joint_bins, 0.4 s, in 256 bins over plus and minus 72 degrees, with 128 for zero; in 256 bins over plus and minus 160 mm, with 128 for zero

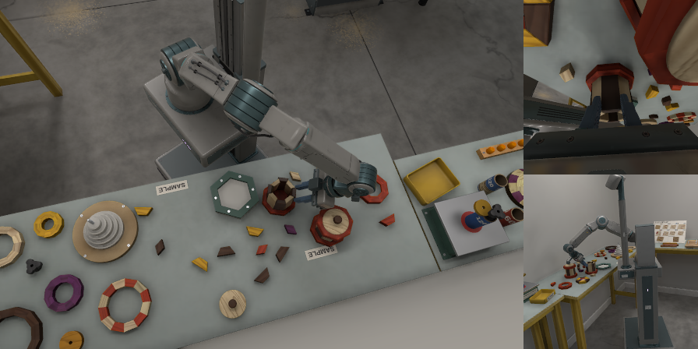R joints -83 55 35 78 141 -94 -8, 10 499 87, 42 -44 -80, 72 69 0, 31. Torso joints 544. Base. Camera 363 646 1097, -28 -24 -93, -77 63 6

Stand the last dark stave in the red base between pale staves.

127 128 126 128 129 129 127 164 129 128 128 128
